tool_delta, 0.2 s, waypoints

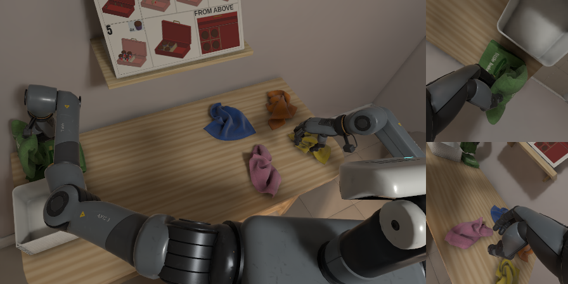R 390 754 551, -1 100 0, -82 -1 58, 35, tips 17 21 123, 26 72 125, 6 72 125, -15 72 121. L -523 792 549, -86 51 -2, -49 -84 -25, 2, tips 18 -42 122, 25 -60 125, 6 -60 124, -13 -54 121. Base. Camera 1757, 8 81 58, 100 -10 0

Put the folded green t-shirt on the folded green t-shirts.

R500500500t500500500i500499500m500500500r500500500 L501492502498500500498t504470484i498522490m500510496r500500500 B500500500
